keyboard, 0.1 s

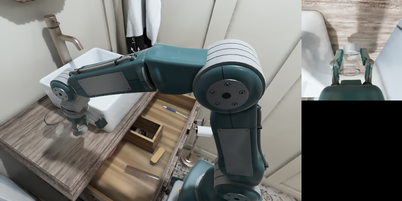R -235 459 327, -17 98 4, -37 -2 -93, 37. Camera 803, 1 70 71, 100 -2 0

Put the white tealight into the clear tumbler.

> a19 r9 w9 l1 x9
